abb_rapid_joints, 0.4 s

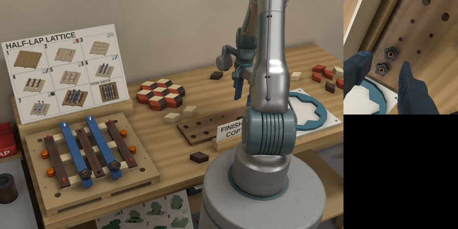R joints 26 34 114 1 32 45, 473 -214 132, -1 1 -100, 95 31 0, 48. Torso joints 298. Base. Camera -655 604 1077, 72 -34 -60, -41 -91 2
MoveAbsJ [26.0,34.0,114.1,0.8,32.4,45.3], vmax, fine, tool0;
g_MoveTo 47.7;
Set_torso [297.9];
Set_base [0.0,0.0,0.0];

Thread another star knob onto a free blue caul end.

MoveAbsJ [31.5,42.1,108.8,-0.2,28.8,38.1], vmax, fine, tool0;
Set_base [0.0,0.2,0.0];
